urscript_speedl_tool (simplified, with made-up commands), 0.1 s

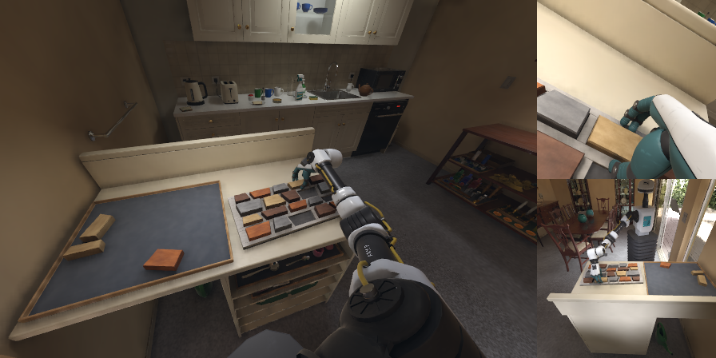R 159 550 685, -20 98 -7, -37 -1 93, 48, tips 15 14 124, 24 79 125, 6 76 124, -10 41 58, -22 41 53. Base. Head -38 36. Camera 1463, 1 61 79, 100 -2 0

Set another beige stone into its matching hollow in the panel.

speedl(in_tool([0.001, -0.005, -0.015, 0.00, 0.00, 0.00]), a=5)
rq_move(123)
set_thumb([0.000, 0.000, 0.000])
set_index([0.000, 0.000, 0.000])
set_middle([0.001, 0.015, 0.007])
set_ring([0.001, -0.001, 0.025])
set_little([0.004, -0.007, 0.015])
set_base([0.000, 0.000, 0.00])
set_head([0.00, 0.00])
